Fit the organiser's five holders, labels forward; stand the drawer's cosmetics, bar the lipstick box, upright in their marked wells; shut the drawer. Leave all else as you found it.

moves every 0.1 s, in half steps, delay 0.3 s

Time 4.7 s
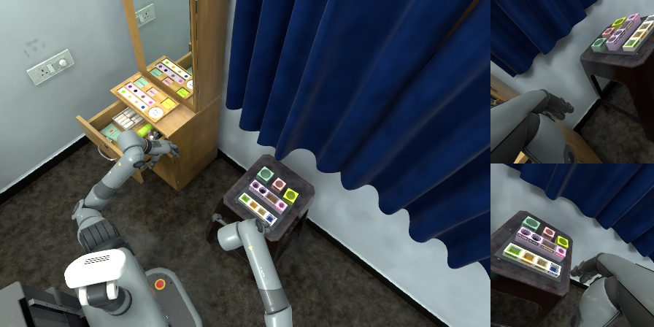C559 R536784343500600500583500556096t517487622i529606624m506607625r482607621e554747248 L448796422500600500418500443096t517513622i529394623m506393625r482393621e380809366

hold
R500496500 L500496500
R500486500e500486500 L500486500e500486500
R500472500e500470500 L500472500e499470498
R500458500e500460500 L500460500e500460500
R499450498e500456500 L499450498e503456505
R500448500e500454500 L500448500e502454508
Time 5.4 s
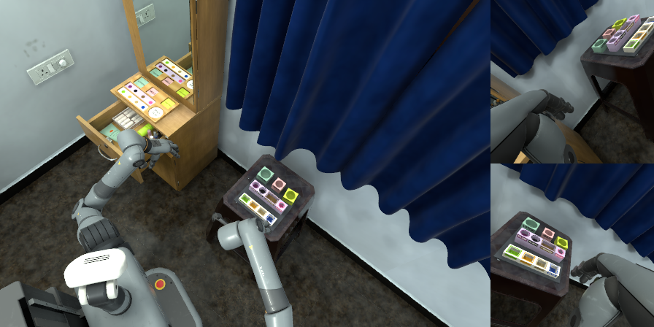C559 R536780343500600500583500556096t517487622i529606624m506607625r482607621e554743248 L448793423500600500418500443096t517513622i529394623m506393625r482393621e380806366

R500458500e500458500 L500456500e501458502
R500460500e500460500 L500460500e500460500
R500462500e500462500 L500462500e499462498
R500462500e500462500 L500462500e499462498
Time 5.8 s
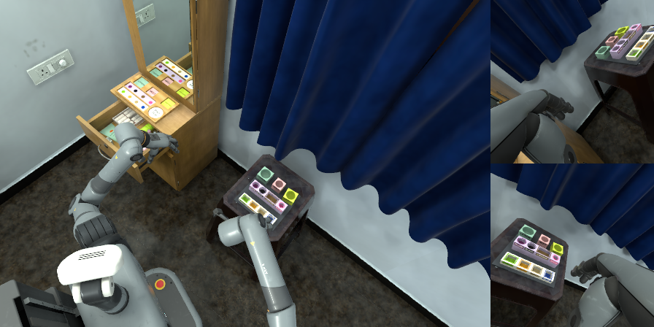C559 R536770343500600500583500556096t517487622i529606624m506607625r482607621e554734248 L448782422500600500418500443096t517513622i529394623m506393625r482393621e380796367

R500460500e500460500 L500460500e500460500
R500460500e500460500 L500460500e500460500
R500462500e500460500 L500460500e499460498
R499460498e500460500 L500460500e499460498
